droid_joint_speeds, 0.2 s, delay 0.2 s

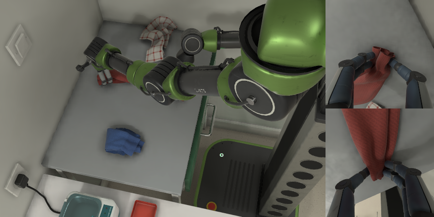R joints -15 -22 115 31 -68 124, 340 -101 158, 0 -2 -100, -43 -90 2, 25, tips 0 -25 146, 12 19 147, -12 14 147. L joints -28 40 35 17 -39 153, 652 -108 157, -1 1 -100, 70 -71 -1, 32, tips 0 28 145, 12 -19 147, -12 -23 146. Torso joints 684. Base. Camera 139 614 1277, 19 -48 -85, -96 -26 -7

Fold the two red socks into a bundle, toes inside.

[0.00, 0.00, 0.00, 0.00, 0.00, 0.00, 0.93, 0.000, 0.012, -0.001, 0.000, -0.013, -0.001, 0.000, -0.017, 0.000, 0.01, -0.01, 0.02, 0.00, -0.01, 0.00, 0.86, 0.000, -0.012, 0.000, 0.000, 0.016, -0.002, 0.000, 0.015, -0.001, 0.000, 0.000, 0.000, 0.00]
